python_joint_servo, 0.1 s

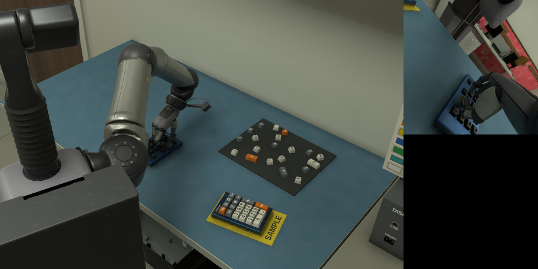R joints 116 26 -37 73 -142 89 7, 376 -393 836, -3 8 -100, -33 94 8, 9, tips 14 24 90, 15 54 91, 5 37 62, -9 34 55. Torso joints 722. Base. Camera -682 65 1787, 68 -38 -62, -48 -88 1
arm.servo_j([2.031, 0.449, -0.645, 1.266, -2.486, 1.552, 0.127])
arm.gripper.move(0.009)
arm.move_thumb(0.014, 0.024, 0.090)
arm.move_index(0.015, 0.054, 0.091)
arm.move_middle(0.005, 0.037, 0.062)
arm.move_ring(-0.009, 0.034, 0.055)
torso.move(0.722)
base.move(0.000, 0.000, 0.000)

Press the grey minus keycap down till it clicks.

arm.servo_j([1.986, 0.480, -0.616, 1.225, -2.483, 1.594, 0.124])
arm.gripper.move(0.008)
